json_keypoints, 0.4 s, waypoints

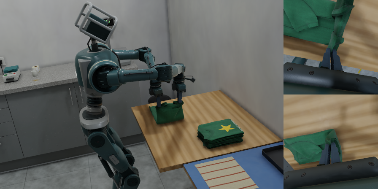R 484 -102 132, -5 0 -100, 0 -100 0, 5. L 350 -103 133, 5 1 -100, 0 -100 -1, 5. Base. Camera -45 -1825 970, 16 91 -39, 97 -22 -11
{"right": {"points": [490.2, -102.7, 252.1, 483.8, -89.7, 132.3, 483.8, -114.6, 132.2]}, "left": {"points": [343.9, -103.9, 252.5, 350.1, -115.3, 132.6, 350.0, -90.5, 132.8]}, "base": [0.0, 0.0, 0.000]}

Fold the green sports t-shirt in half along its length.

{"right": {"points": [490.2, -102.0, 252.2, 483.8, -88.4, 132.4, 483.8, -114.8, 132.3]}, "left": {"points": [344.2, -103.3, 252.3, 350.3, -112.3, 132.4, 350.2, -92.3, 132.5]}, "base": [0.0, 62.9, 0.000]}
